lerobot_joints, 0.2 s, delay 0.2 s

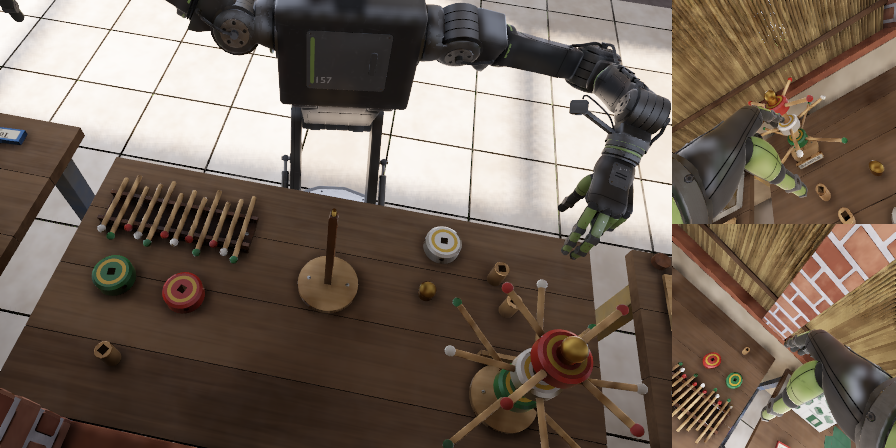R joints 17 119 23 79 116 -96 1, 325 -491 594, 0 0 -100, 100 0 0, 96, tips 15 -12 123, 21 106 124, 4 106 125, -13 107 122, -28 104 102. L joints -16 76 40 113 94 -64 5, 430 394 337, 21 -26 -94, -94 21 -27, 96, tips 15 12 123, 23 -106 124, 6 -106 125, -10 -40 66, -22 -39 59. Torso joints 427. Base. Camera 893 -44 1073, -52 3 -85, -2 100 5
{"right_j1.pos": 16.8, "right_j2.pos": 118.8, "right_j3.pos": 23.4, "right_j4.pos": 78.8, "right_j5.pos": 116.4, "right_j6.pos": -95.7, "right_j7.pos": 1.0, "right_grip.pos": 100, "right_thumb_x.pos": 14.9, "right_thumb_y.pos": -12.0, "right_thumb_z.pos": 123.1, "right_index_x.pos": 21.1, "right_index_y.pos": 105.6, "right_index_z.pos": 124.2, "right_middle_x.pos": 3.9, "right_middle_y.pos": 106.3, "right_middle_z.pos": 125.3, "right_ring_x.pos": -12.5, "right_ring_y.pos": 106.7, "right_ring_z.pos": 121.6, "right_little_x.pos": -28.2, "right_little_y.pos": 104.4, "right_little_z.pos": 102.2, "left_j1.pos": -15.7, "left_j2.pos": 75.5, "left_j3.pos": 40.1, "left_j4.pos": 112.9, "left_j5.pos": 94.3, "left_j6.pos": -63.9, "left_j7.pos": 4.7, "left_grip.pos": 100, "left_thumb_x.pos": 15.1, "left_thumb_y.pos": 12.3, "left_thumb_z.pos": 123.0, "left_index_x.pos": 23.2, "left_index_y.pos": -105.6, "left_index_z.pos": 124.3, "left_middle_x.pos": 5.9, "left_middle_y.pos": -106.2, "left_middle_z.pos": 125.3, "left_ring_x.pos": -10.0, "left_ring_y.pos": -40.3, "left_ring_z.pos": 66.0, "left_little_x.pos": -21.6, "left_little_y.pos": -38.9, "left_little_z.pos": 59.5, "t1.pos": 426.9, "forward.pos": 0.0, "left.pos": 0.0, "turn_left.pos": 0.0}

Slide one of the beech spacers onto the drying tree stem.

{"right_j1.pos": 16.8, "right_j2.pos": 118.8, "right_j3.pos": 23.4, "right_j4.pos": 78.8, "right_j5.pos": 116.4, "right_j6.pos": -95.6, "right_j7.pos": 1.0, "right_grip.pos": 100, "right_thumb_x.pos": 14.9, "right_thumb_y.pos": -12.0, "right_thumb_z.pos": 123.1, "right_index_x.pos": 21.1, "right_index_y.pos": 105.6, "right_index_z.pos": 124.3, "right_middle_x.pos": 3.9, "right_middle_y.pos": 106.3, "right_middle_z.pos": 125.3, "right_ring_x.pos": -12.6, "right_ring_y.pos": 106.7, "right_ring_z.pos": 121.6, "right_little_x.pos": -28.2, "right_little_y.pos": 104.3, "right_little_z.pos": 102.2, "left_j1.pos": -26.6, "left_j2.pos": 74.9, "left_j3.pos": 53.0, "left_j4.pos": 111.4, "left_j5.pos": 99.9, "left_j6.pos": -70.6, "left_j7.pos": 13.6, "left_grip.pos": 100, "left_thumb_x.pos": 15.1, "left_thumb_y.pos": 12.0, "left_thumb_z.pos": 123.1, "left_index_x.pos": 22.6, "left_index_y.pos": -105.7, "left_index_z.pos": 124.2, "left_middle_x.pos": 5.5, "left_middle_y.pos": -106.2, "left_middle_z.pos": 125.3, "left_ring_x.pos": -10.3, "left_ring_y.pos": -40.4, "left_ring_z.pos": 66.6, "left_little_x.pos": -21.3, "left_little_y.pos": -38.9, "left_little_z.pos": 59.3, "t1.pos": 426.9, "forward.pos": -0.2, "left.pos": 0.2, "turn_left.pos": 0.0}
